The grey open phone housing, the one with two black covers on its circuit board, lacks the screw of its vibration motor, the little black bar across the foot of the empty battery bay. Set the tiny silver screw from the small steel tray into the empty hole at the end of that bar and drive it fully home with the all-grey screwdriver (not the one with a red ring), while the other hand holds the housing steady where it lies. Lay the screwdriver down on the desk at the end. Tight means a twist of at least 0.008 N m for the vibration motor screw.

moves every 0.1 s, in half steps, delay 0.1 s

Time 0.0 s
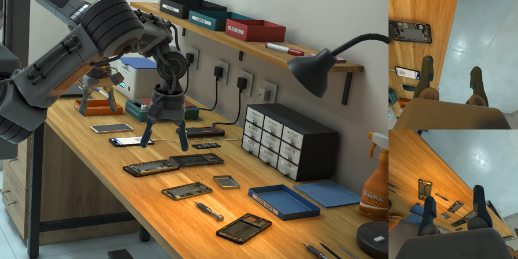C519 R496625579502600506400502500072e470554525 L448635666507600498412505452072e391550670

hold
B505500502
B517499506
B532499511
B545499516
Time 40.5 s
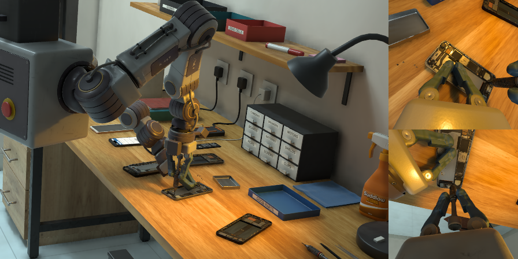C519 R505667645500600500571500429012e506562610 L517679659570564467457500410000e429611691

R499500498500656500500
R497502499500656500500
R497502499500656500500
R497502499502654499500
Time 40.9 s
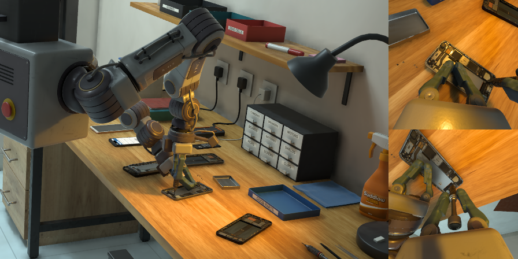C519 R505667645500600499502499400012e510566607 L517679659569564467457500410000e429611692

R497500499502654499500
R498500501502654499500
R496500502500652500500
R499500503500636500500
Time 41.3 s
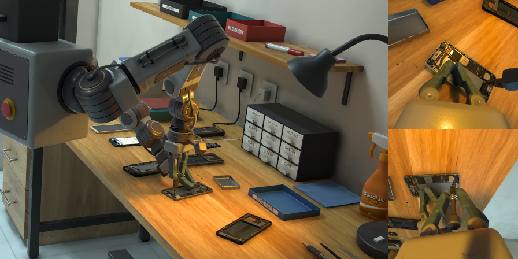C519 R505667645500600499425500434012e512569605 L517679659570564467457500410000e429611691

R499500503502612499500
R498496501502574499500
R500492500502534499500
R500490500500478500500
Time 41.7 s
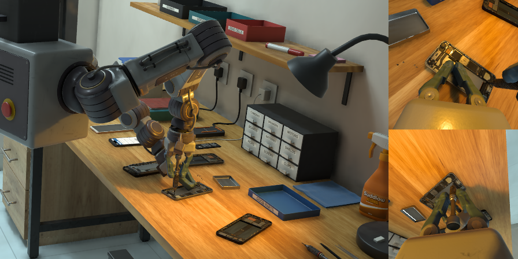C519 R504666645500600500402500478012e514570604 L517679659570564467457500410000e429611691

R500492500500430500500
R499498498500390500500e493488504
R499500498500366500500
R499500498500354500500
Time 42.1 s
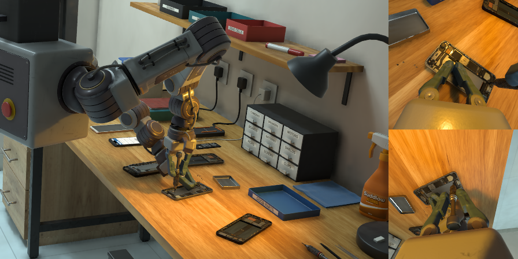C519 R505665645500600500425500434012e512568604 L517679659569564467457500410000e429611691

R499500498500348500500
R499500498500346500500
R502500499500346500500
R502500499500346500500
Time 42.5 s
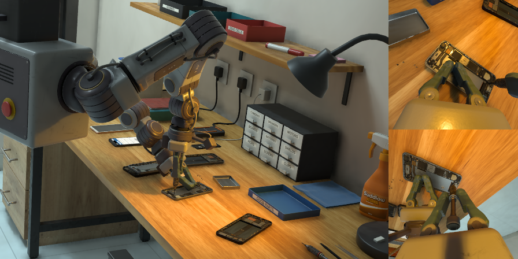C519 R505665645500600500502500400012e509565606 L517679659570564467457500410000e429611691

R500500500498346501500
R500500500500346500500e480486514
R501500502500346500500
R500500500500346500500
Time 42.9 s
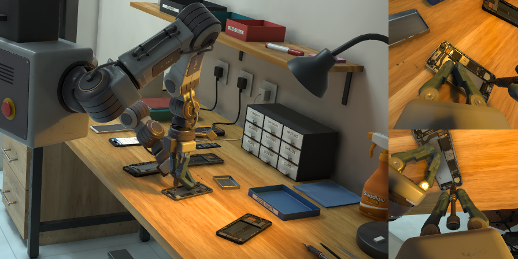C519 R505665645500600500584500445012e506562609 L517679659569564467457500410000e429611691

R499500503500344500500
R498500501500344500500
R498500501500344500500e475488517
R498500501500346500500
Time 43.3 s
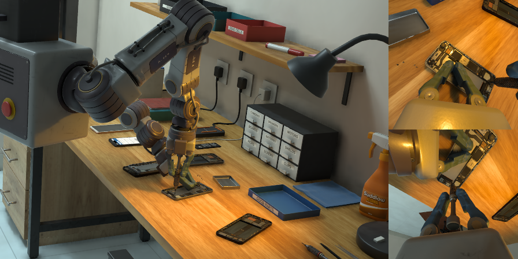C519 R505665645500600500595500530012e502559612 L517679659569564467457500410000e429611691

R498500501500346500500
R498500501500346500500
R497500499500344500500
R497500499500344500500e473490518
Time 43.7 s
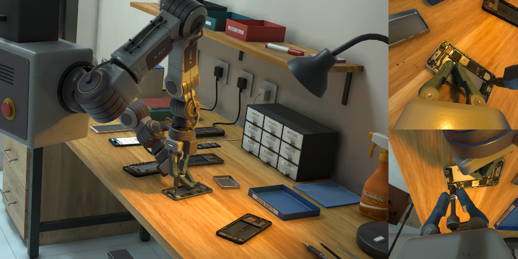C519 R505666646500600500548500588012e497558615 L517679659570564467457500410000e429611691

R497500499502344499500
R497500499502346499500
R497500499500352500500
R497500499500380500500
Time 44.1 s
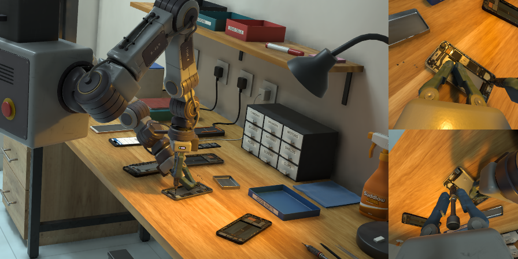C519 R505666646500600500464500593012e493556618 L517679659570564467457500410000e429611691

R497500499500416500500
R499500498500452500500
hold
hold
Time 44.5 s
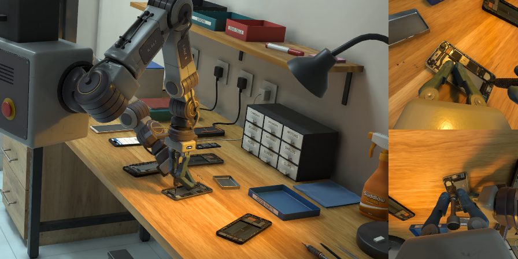C519 R505665645500600500432500574012e490556619 L517679659569564467457500410000e429611691

hold
hold
hold
hold
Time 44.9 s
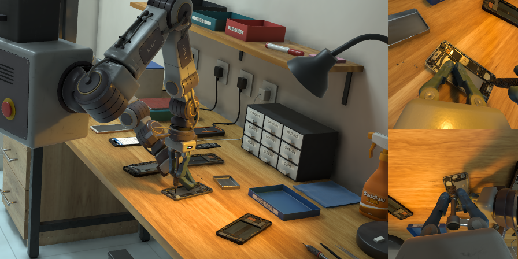C519 R505665645500600500432500573012e490556620 L517679659569564467457500410000e429611691

R496502497
R496504497500498500500
hold
R497504499
R500504500500504500500
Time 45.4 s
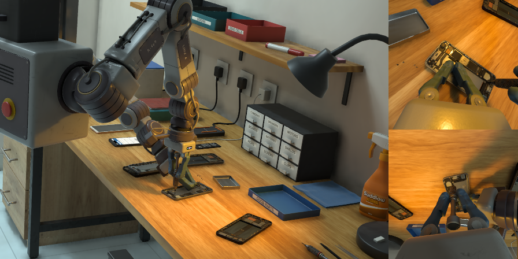C519 R504666645500600500431500573012e490556620 L517679659569564467457500410000e429611691

R500504500500522500500
R500504500500546500500
R498502501500584500500e522506487
R499502503500618500500
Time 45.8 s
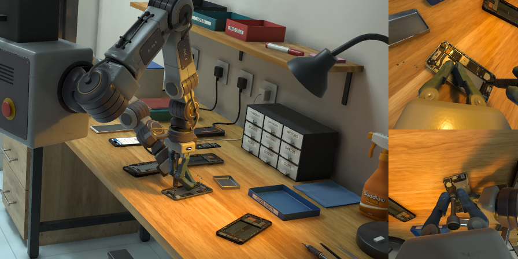C519 R504666645500600500449500586012e492557619 L517679659570564467457500410000e429611691

R499502503500640500500
R501502502500650500500
R501502502500652500500
R501504502500654500500
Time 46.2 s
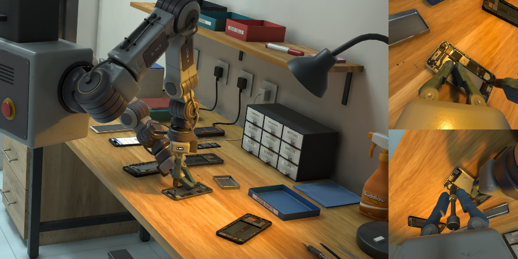C519 R505666646500600500526500596012e496558616 L517679659569564467457500410000e429611691

R501504502500654500500
R502504499500656500500e534516479
R502502499500656500500
R502502499500656500500
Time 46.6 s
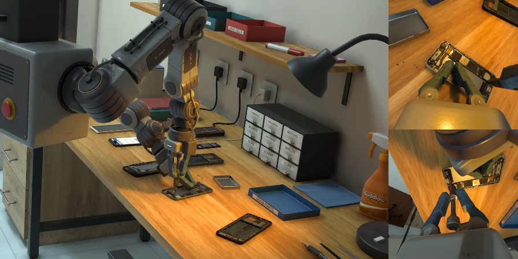C519 R505666646500600500585500552012e501560613 L517679659569564467457500410000e429611691

R502504499500654500500
R501504497502652499500
R501502497502636499500
R501502497502612499500
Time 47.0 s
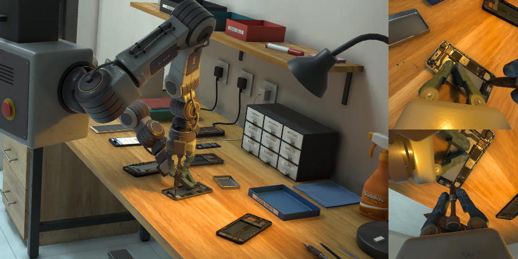C519 R505666646500600500595500469012e505562610 L517679659569564467457500410000e429611691

R499502498500574500500
hold
R500504500500516500500
hold
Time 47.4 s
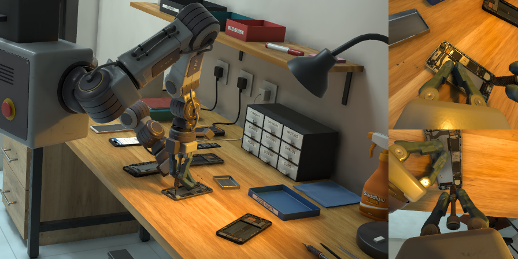C519 R505666645500600500576500434012e506563609 L517679659570564467457500410000e429611691

hold
hold
R499504498500522500500
R498504496500548500500
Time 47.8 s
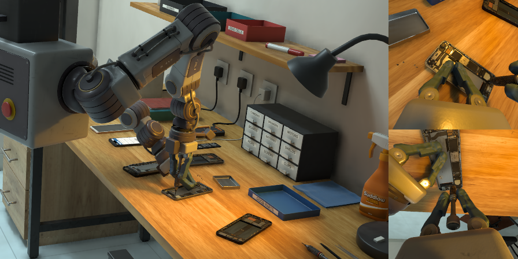C519 R506666646500600500573500432012e507563609 L517679659570564467457500410000e429611691

R498504496500588500500
R498504496500620500500e522520487
R498504496500642500500
R497504495500652500500
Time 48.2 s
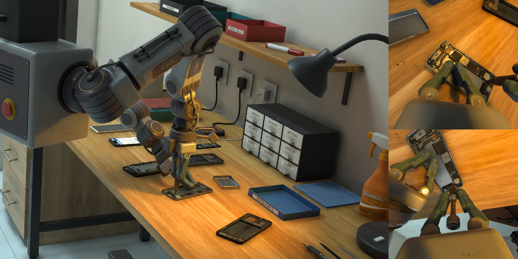C519 R506666645500600500523500403012e509565607 L517679659569564467457500410000e429611691

R496504496500656500500
R496504497500656500500
R495504498500656500500
R495504498500654500500
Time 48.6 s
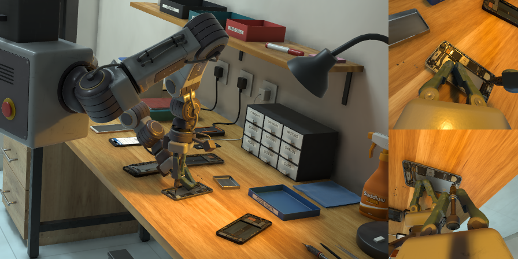C519 R505666645500600500441500420012e512568605 L517679659569564467457500410000e429611691

R495504498500638500500
R497504499500614500500
R497500499500574500500
R497496499500534500500
